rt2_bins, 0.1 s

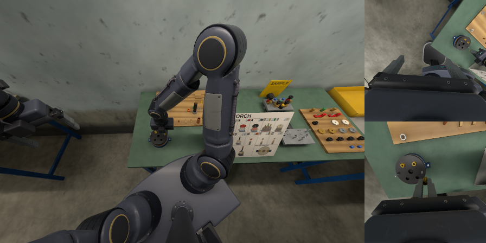R 341 -111 141, 0 -1 -100, -52 -85 1, 11. L 384 226 409, 0 0 -100, 0 -100 0, 110. Base. Head -32 59. Camera 30 -35 765, 44 -27 -86, -52 -85 0

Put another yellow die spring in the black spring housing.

0 129 135 119 128 128 129 255 128 128 128 128 128 128 0 128 128 128 128 128
